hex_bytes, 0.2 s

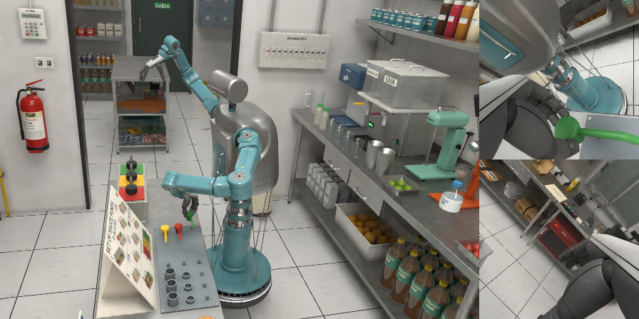R -429 553 2129, 0 100 0, -94 0 -34, 96, tips 15 -12 123, 21 106 124, 4 106 125. L -148 961 1473, 0 100 0, -51 0 -86, 29, tips 15 -23 124, 24 -67 126, 6 -66 125. Base. Camera 1039, 3 42 91, 100 -8 0

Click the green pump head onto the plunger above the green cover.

80080080080080080000080080080080080080080080080061A7806D181380464ADAF800800800800800800800800800800800800
